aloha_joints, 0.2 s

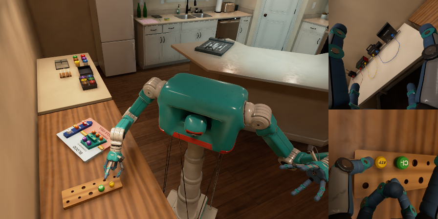R joints -7 34 -5 127 32 -76 98, 392 -327 947, 56 16 -81, 26 -96 -1, 39, tips 0 -28 123, 94 0 110, 0 25 123, 17 0 79. L joints -14 37 61 123 -63 82 -128, 289 462 1253, 75 -65 -14, -66 -75 -3, 126, tips 0 73 123, 73 0 123, 0 -73 123, -73 0 123. Torso joints 584. Base. Camera 962 237 1904, -74 -35 -57, -45 89 3
[-0.238, 0.649, 1.073, 2.149, -1.105, 1.439, -2.243, 1.00, 0.000, 0.073, 0.123, 0.073, 0.000, 0.123, 0.000, -0.073, 0.123, -0.073, 0.000, 0.123, -0.117, 0.595, -0.095, 2.209, 0.550, -1.320, 1.709, 0.31, 0.000, -0.028, 0.123, 0.094, 0.000, 0.110, 0.000, 0.025, 0.123, 0.017, 0.000, 0.079, 0.584, 0.000, 0.000, 0.000]

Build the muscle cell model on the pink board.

[-0.238, 0.646, 1.071, 2.148, -1.107, 1.440, -2.246, 1.00, 0.000, 0.073, 0.123, 0.073, 0.000, 0.123, 0.000, -0.073, 0.123, -0.073, 0.000, 0.123, -0.099, 0.591, -0.121, 2.163, 0.538, -1.288, 1.708, 0.31, 0.000, -0.028, 0.123, 0.094, 0.000, 0.110, 0.000, 0.025, 0.123, 0.017, 0.000, 0.080, 0.585, 0.000, 0.000, 0.000]
